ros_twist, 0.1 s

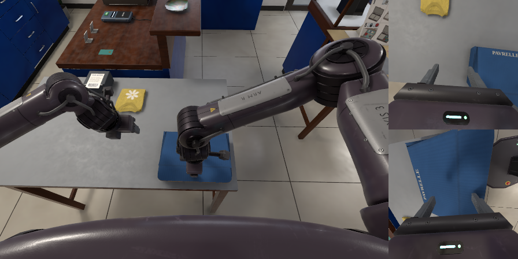R 385 1 178, 23 0 -97, -97 1 -23, 90. L 474 245 239, 35 0 -94, -1 -100 0, 71. Base. Head 0 57. Camera 126 2 792, 54 0 -84, 0 -100 0

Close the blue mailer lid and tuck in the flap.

right_twist: {linear: {x: -0.028, y: 0.000, z: -0.130}, angular: {x: -0.05, y: -0.15, z: -0.02}}
right_gripper: {position: 0.090}
left_twist: {linear: {x: 0.000, y: 0.000, z: 0.000}, angular: {x: 0.00, y: 0.00, z: 0.00}}
left_gripper: {position: 0.071}
cmd_vel: {linear: {x: 0.000, y: 0.000}, angular: {z: 0.00}}
head: {pan: 0.00, tilt: 0.00}
